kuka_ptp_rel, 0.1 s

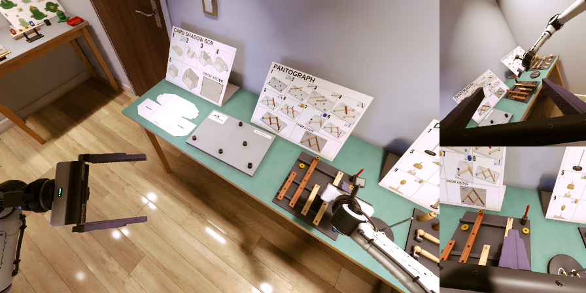R joints 73 40 -98 87 23 -58 -90, 677 -277 123, 74 -20 -64, -26 -97 0, 0. L joints -20 43 47 131 -58 73 -62, 355 251 393, 49 -85 -19, -85 -42 -32, 128. Torso joints 394. Base. Camera 245 -5 835, 51 24 -82, 36 -93 -4

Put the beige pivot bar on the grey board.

R: PTP_REL {A1 -0.48, A2 -1.71, A3 0.12, A4 -3.26, A5 0.11, A6 1.06, A7 -0.14}
R: GRIP(32.0)
L: PTP_REL {A1 -0.02, A2 -0.03, A3 0.05, A4 0.02, A5 0.02, A6 0.02, A7 0.00}
